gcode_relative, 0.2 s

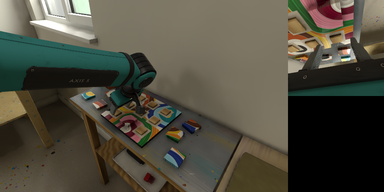R 631 52 62, 8 49 -87, -99 16 0, 66. Camera 282 -316 448, 68 49 -55, 58 -81 0

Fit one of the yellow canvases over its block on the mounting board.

G91 G1 X4.8 Y47.7 Z2.7 A0.1 B0.3 C-0.8 S66.2
